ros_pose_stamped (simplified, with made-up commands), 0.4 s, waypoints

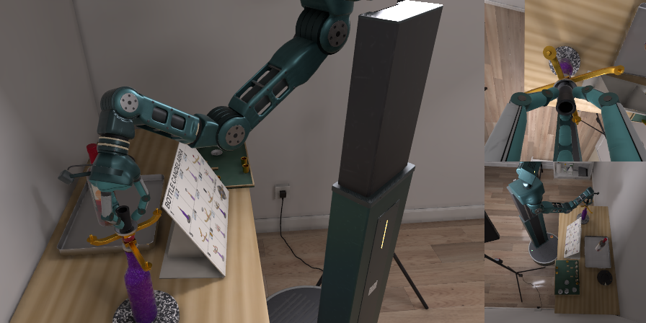R 163 565 349, 1 -1 -100, 51 -86 1, 27, tips 0 -21 153, 20 11 153, -19 11 153. Base. Camera -511 856 901, 61 -59 -52, -70 -71 -2
pose: {position: {x: 0.1632, y: 0.5650, z: 0.3495}, orientation: {x: 0.964, y: 0.265, z: 0.004, w: 0.004}}
gripper: {position: 0.0267}
thumb: {thumb_x: 0.0000, thumb_y: -0.0207, thumb_z: 0.1527}
index: {index_x: 0.0195, index_y: 0.0113, index_z: 0.1529}
middle: {middle_x: -0.0188, middle_y: 0.0109, middle_z: 0.1528}
base: {forward: 0.0000, left: 0.0000, turn_left: 0.000}

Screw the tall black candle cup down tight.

pose: {position: {x: 0.1631, y: 0.5651, z: 0.3500}, orientation: {x: 0.766, y: 0.643, z: -0.001, w: 0.003}}
gripper: {position: 0.0311}
thumb: {thumb_x: 0.0000, thumb_y: -0.0235, thumb_z: 0.1527}
index: {index_x: 0.0210, index_y: 0.0120, index_z: 0.1529}
middle: {middle_x: -0.0209, middle_y: 0.0123, middle_z: 0.1528}
